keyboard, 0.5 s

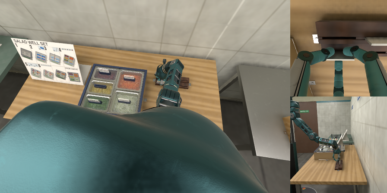R 120 803 484, 0 100 0, 79 0 -61, 22, tips 0 -19 152, 17 10 153, -17 10 153. Base. Camera 846, 0 91 41, 100 0 0

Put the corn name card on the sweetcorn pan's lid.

> x12 thumb 0 6 0 index -5 -3 0 middle 5 -3 0
